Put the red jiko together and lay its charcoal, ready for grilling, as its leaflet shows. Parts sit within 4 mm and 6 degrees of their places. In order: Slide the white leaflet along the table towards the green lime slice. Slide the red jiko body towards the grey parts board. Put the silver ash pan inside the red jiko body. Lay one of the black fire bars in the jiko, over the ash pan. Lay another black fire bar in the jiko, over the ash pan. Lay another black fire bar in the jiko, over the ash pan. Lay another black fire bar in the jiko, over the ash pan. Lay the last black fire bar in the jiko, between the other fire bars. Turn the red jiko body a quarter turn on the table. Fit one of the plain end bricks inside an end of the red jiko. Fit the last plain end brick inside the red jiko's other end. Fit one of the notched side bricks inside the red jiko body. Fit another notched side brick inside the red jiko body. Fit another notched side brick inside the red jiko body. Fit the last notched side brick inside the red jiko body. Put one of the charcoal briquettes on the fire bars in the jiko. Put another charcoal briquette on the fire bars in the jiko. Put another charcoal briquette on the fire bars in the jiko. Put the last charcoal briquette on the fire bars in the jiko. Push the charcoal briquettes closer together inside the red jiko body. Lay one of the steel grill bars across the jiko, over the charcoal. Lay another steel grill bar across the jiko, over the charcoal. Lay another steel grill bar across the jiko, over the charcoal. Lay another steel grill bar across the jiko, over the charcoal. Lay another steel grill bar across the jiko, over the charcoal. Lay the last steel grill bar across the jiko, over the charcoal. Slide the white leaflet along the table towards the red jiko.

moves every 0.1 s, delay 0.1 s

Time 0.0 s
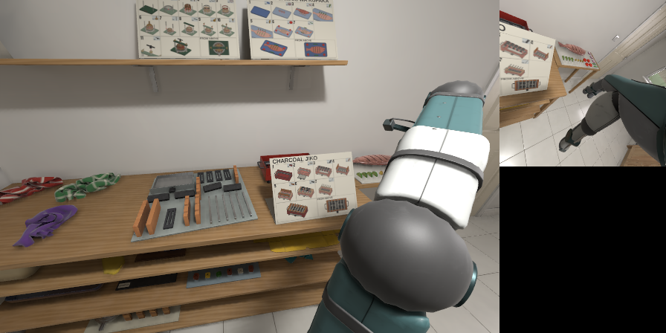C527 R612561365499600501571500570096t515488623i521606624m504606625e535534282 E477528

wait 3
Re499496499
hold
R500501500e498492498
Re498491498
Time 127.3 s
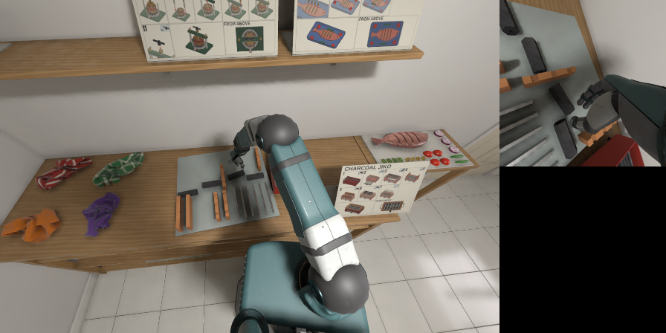C554 R483698395528594482440532574027t515527623i521568625m504570625e513575331 E507555

R444502458497478496500
R444502458497478496500
R444502458498478496500
R444502457498478496500
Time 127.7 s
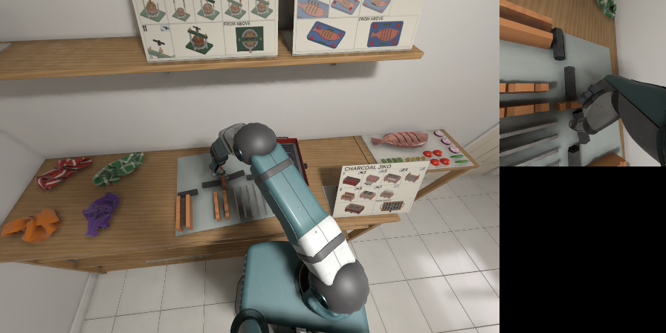C554 R461699379539591489423539550035t515522625i521572626m504572626e500575324 E507555

R445502457498478495500
R445502457498478495500
R445502458498478495500
R446503457498478495500
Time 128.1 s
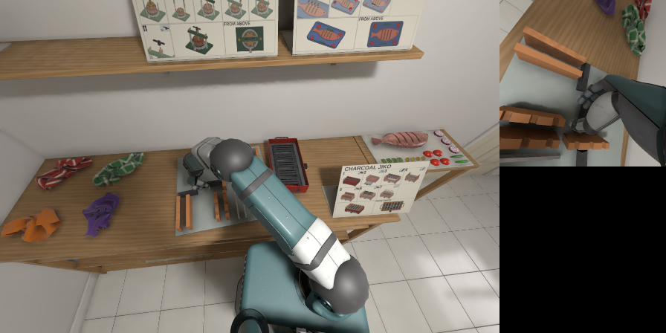C554 R439700362547588500414546522035t515522625i521572626m504572626e487579315 E507555

R446503457498479496500
R447502458499479496500
R452504462499481496500
R467514474499487497500
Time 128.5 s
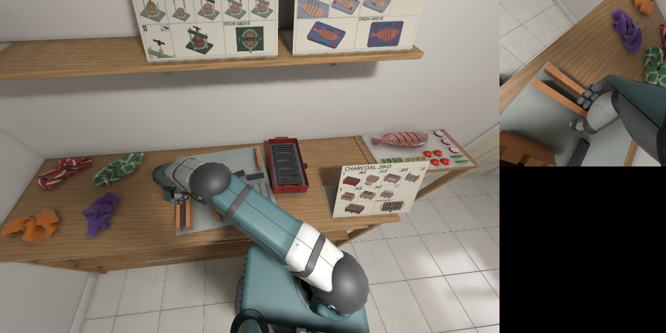C554 R417700346551585513415552494035t515522625i521572626m504572626e475589305 E507555

R484522487500494499500
R495517497
R499507499
hold
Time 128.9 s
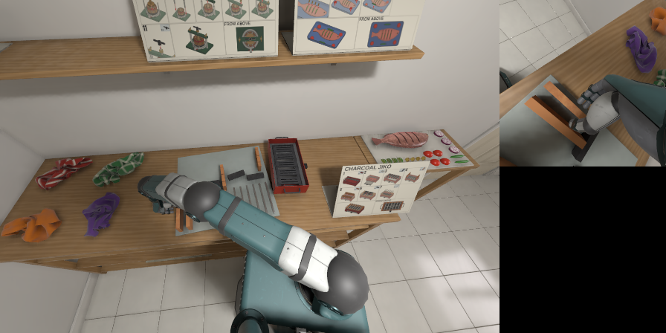C554 R408707339551584519417554483035t515522625i521572626m504572626e471601301 E507555

R500500499500500500500
hold
hold
R502513501
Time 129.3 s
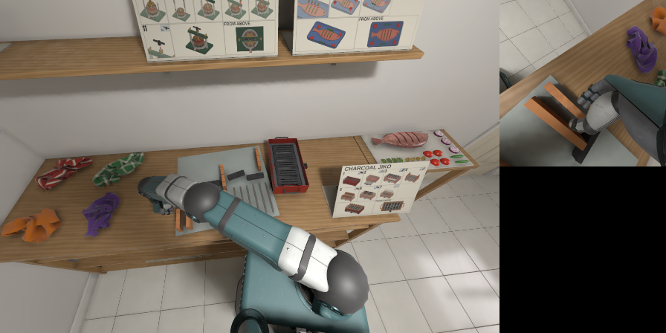C554 R408707338551584519417554484035t515522625i521572626m504572626e471601301 E507555

R502527502
R502531502
R500524501
R500513500
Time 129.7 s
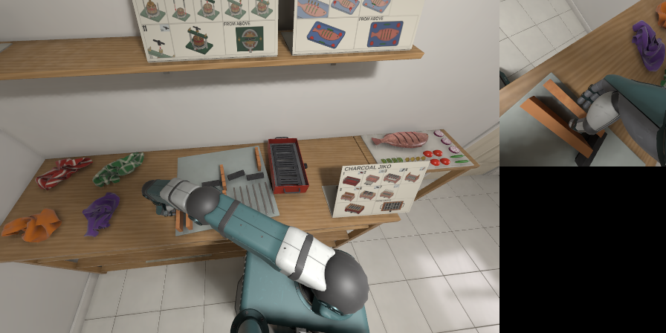C554 R408715339551584518417554484036t515522625i521572626m504572626e470609301 E507555

hold
hold
hold
Rt500506500i500493500m500494500
hold
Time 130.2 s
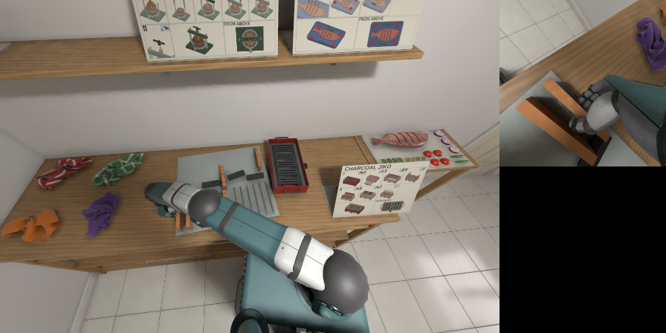C554 R408719339551584519417554484036t515522625i521572626m504572626e470612301 E507555

Rt500506500i500493500m500494500
Rt500505500i500493500m500494500
Rt500502500i500498500m500494500
Ri500496499m500499500
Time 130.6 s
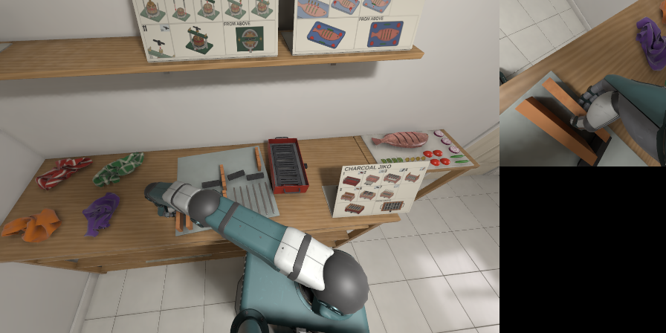C554 R408719339551584519417554484023t515527625i521565626m504565626e470612301 E507555

Rt501508498i500493498m500498499
Rt501514496i499489497m500497498
Rt502518495i499487496m500495498
Rt502516495m500494497
